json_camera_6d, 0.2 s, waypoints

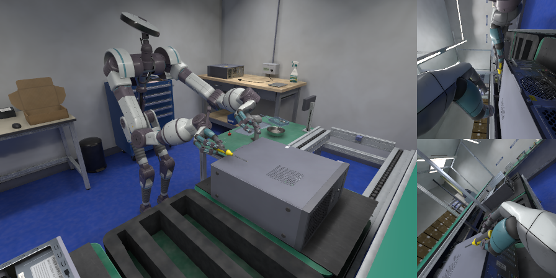R 38 34 991, 69 45 -57, -72 29 -64, 14, tips 22 40 153, 34 73 154, 8 76 154. L 198 -40 1027, 38 76 -53, 77 6 64, 24, tips 21 -27 153, 22 -89 155, 9 -54 93. Base. Camera 1496, -1 -91 -41
{"right": {"position": [0.038, 0.034, 0.991], "rotation": [0.119, -0.847, -0.518, -0.715, 0.288, -0.637], "gripper": 0.014, "thumb": [0.022, 0.040, 0.153], "index": [0.034, 0.073, 0.154], "middle": [0.008, 0.076, 0.154]}, "left": {"position": [0.198, -0.040, 1.027], "rotation": [-0.518, 0.647, 0.559, 0.768, 0.063, 0.638], "gripper": 0.024, "thumb": [0.021, -0.027, 0.153], "index": [0.022, -0.089, 0.155], "middle": [0.009, -0.054, 0.093]}, "base": [0.000, 0.000, 0.000]}

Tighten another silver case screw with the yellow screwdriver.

{"right": {"position": [0.006, 0.021, 1.019], "rotation": [0.116, -0.849, -0.515, -0.716, 0.288, -0.636], "gripper": 0.001, "thumb": [0.024, 0.061, 0.146], "index": [0.032, 0.064, 0.150], "middle": [0.008, 0.065, 0.149]}, "left": {"position": [0.197, -0.040, 1.027], "rotation": [-0.519, 0.647, 0.559, 0.767, 0.063, 0.639], "gripper": 0.024, "thumb": [0.021, -0.028, 0.153], "index": [0.022, -0.089, 0.155], "middle": [0.009, -0.054, 0.093]}, "base": [0.000, 0.000, 0.000]}
